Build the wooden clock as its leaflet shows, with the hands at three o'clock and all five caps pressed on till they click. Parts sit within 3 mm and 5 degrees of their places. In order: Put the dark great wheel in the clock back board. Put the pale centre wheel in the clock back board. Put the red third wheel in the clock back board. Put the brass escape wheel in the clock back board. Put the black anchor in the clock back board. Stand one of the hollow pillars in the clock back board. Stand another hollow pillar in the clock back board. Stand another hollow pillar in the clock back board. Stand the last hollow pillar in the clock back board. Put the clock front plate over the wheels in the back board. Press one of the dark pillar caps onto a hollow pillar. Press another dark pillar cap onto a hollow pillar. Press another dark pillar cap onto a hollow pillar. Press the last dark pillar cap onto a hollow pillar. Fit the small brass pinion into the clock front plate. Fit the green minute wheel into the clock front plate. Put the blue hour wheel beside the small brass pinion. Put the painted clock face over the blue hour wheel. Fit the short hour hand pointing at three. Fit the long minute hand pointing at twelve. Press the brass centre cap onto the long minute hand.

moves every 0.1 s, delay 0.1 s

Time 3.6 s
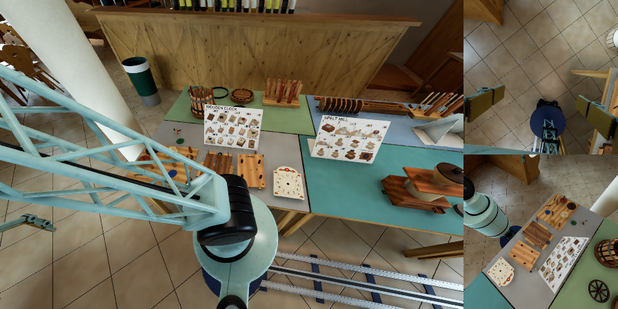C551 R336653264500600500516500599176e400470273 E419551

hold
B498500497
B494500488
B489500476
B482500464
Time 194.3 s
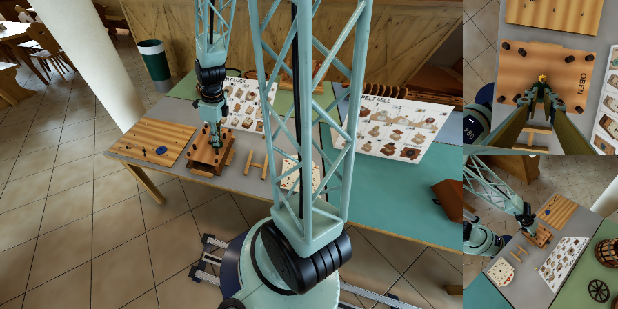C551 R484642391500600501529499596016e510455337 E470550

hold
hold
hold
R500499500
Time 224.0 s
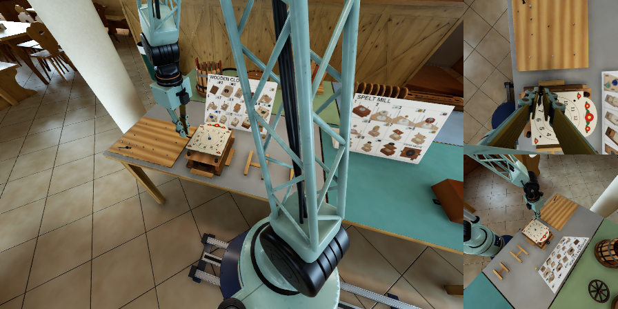C551 R449624389496600501545501589013e500453324 E470550

R547497506500489497500
R539500508500492497500
R531503508500495497500
R520505508
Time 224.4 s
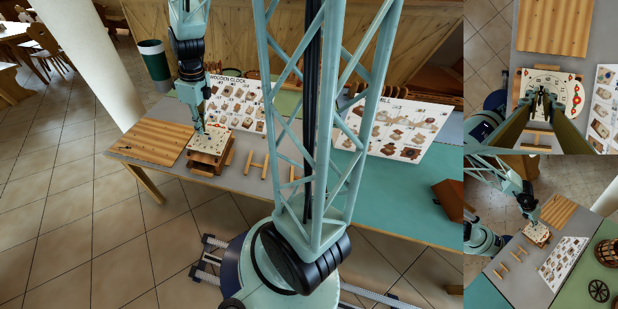C551 R468622391497600500531501595013e510450323 E470550

R513504506
R506503504
hold
hold
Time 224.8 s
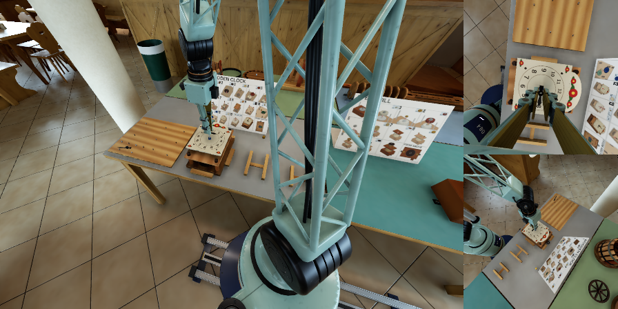C551 R475624394499600500529500596013e512450325 E470550

hold
R500503500
R499506500
R499507501500500499500
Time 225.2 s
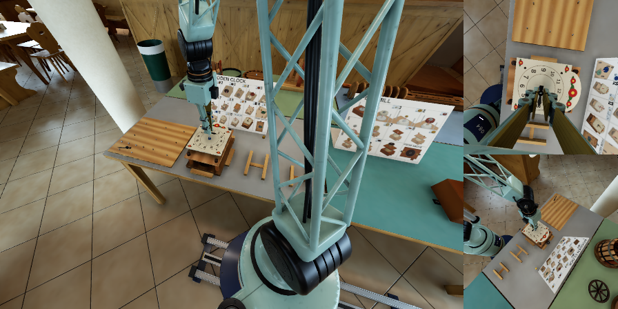C551 R475624394500600500529500596013e511450325 E470550

R500506500
R500507500
R500510500
R500513500
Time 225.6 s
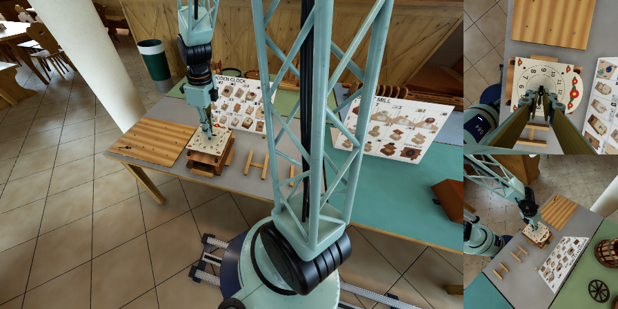C551 R474627394501600500529500596013e510452328 E470550

R500514500
R500511500
R500508500
hold
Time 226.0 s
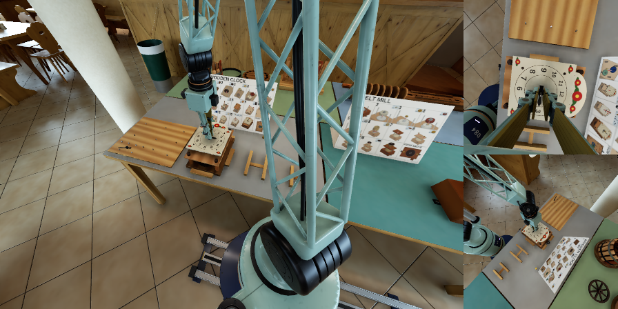C551 R474632394501600500529500596013e508453331 E470550

R500502500
hold
hold
R500502500500500500517
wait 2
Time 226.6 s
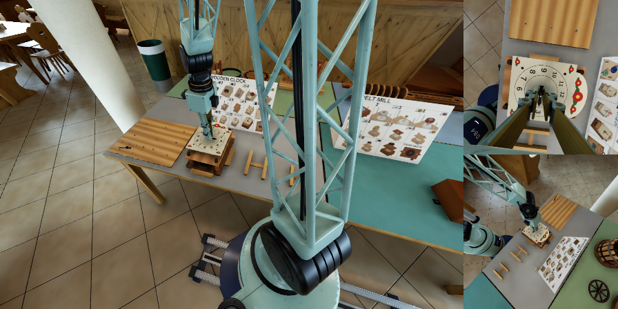C551 R474633394501600500529500596013e508454332 E470550

hold
hold
hold
R500495500
R500487500
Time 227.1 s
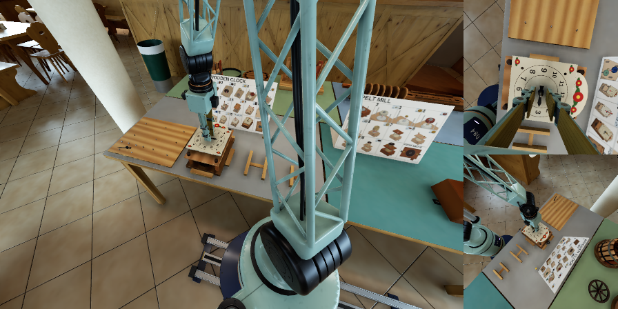C551 R474633394501600500529500596030e507454332 E470550

R498480500
R494477500
R484482501499499500500
R469490502499497500500
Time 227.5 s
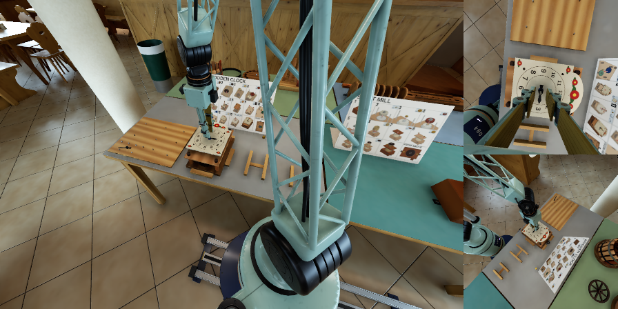C551 R473626394501600501529499596030e510451327 E470550

R456499503499496500500
R447504504500496500500
R444508504500496501500
R443510504500495501500
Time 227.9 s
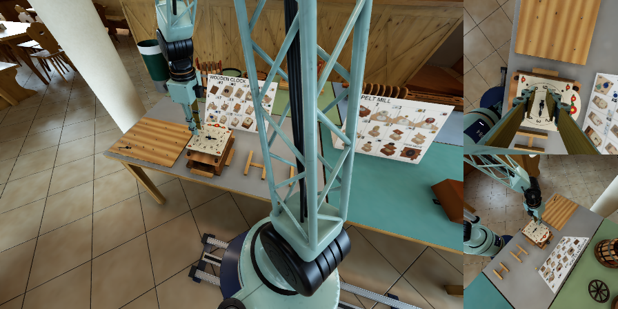C551 R457624395501600500524500597030e501454328 E470550

R444511503500495502500
R443511503500495502500
R443512504500495502500
R443513503500495502500
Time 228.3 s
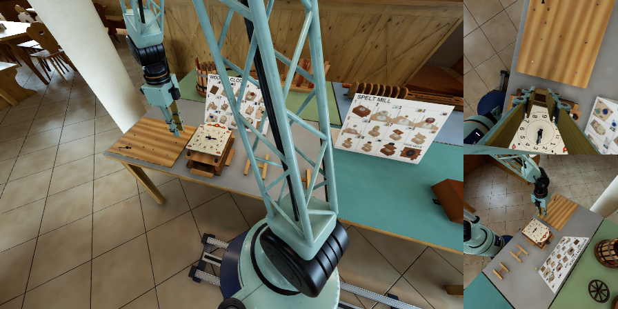C551 R433628397502600500518500598030e487461333 E470550

R444514503500495503500
R444514503500495503500
R444514504501495503500
R443514504501495503500
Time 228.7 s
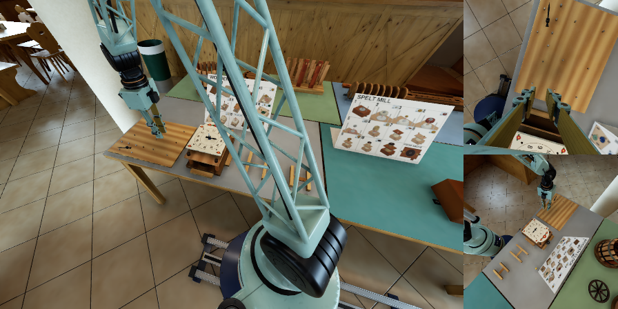C551 R410633398503600499511500599030e471470337 E470550

R444515504501495503500
R445517504500495502500
R444517503500495502500
R444517504501495503500
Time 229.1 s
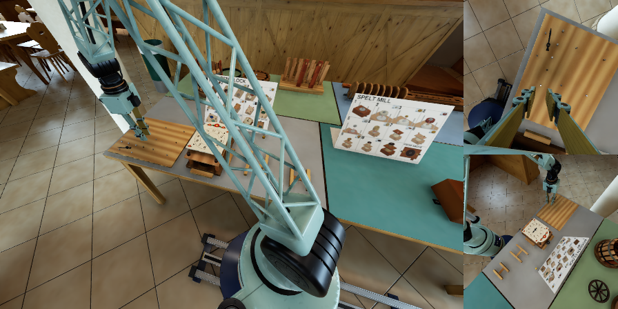C551 R387639400502600499503500600030e456481341 E470550

R446517504501495503500
R449517504501495503500
R455517503501496503500
R463515502
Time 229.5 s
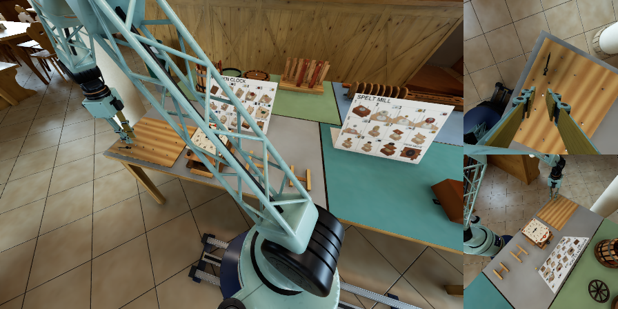C551 R365645401502600499496501600030e442495343 E470550

R473512502501499502500
R481509502
R490505501
R496503501
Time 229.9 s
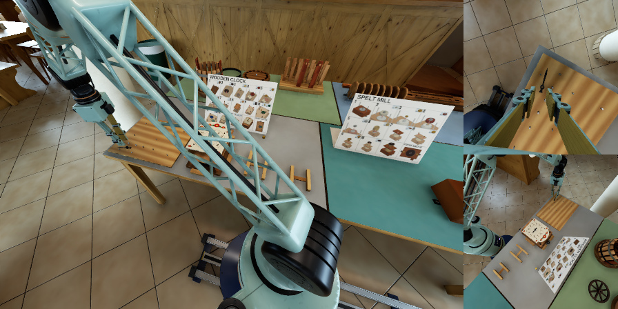C551 R352650402502600500494500600030e434504344 E470550

hold
hold
R500499500500500501500
R500503501500500501493
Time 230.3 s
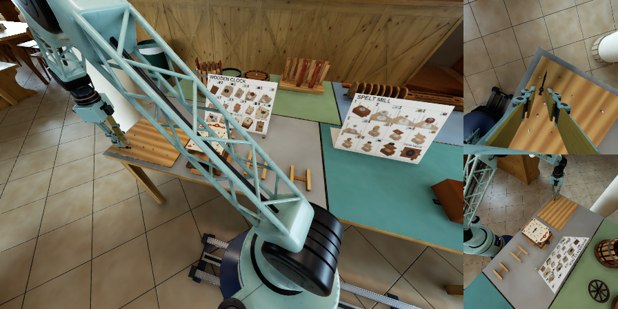C551 R351651402501600500494500600030e433505345 E470550

R501511501
R501519501
R501522501500499501500
R500520501
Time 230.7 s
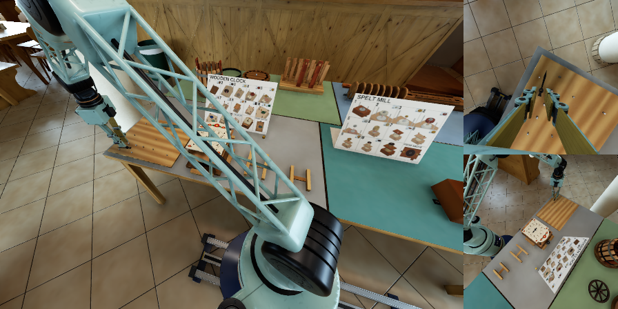C551 R352655402500600500494500600023e433506346 E470550

R500515501
R500509500
hold
hold
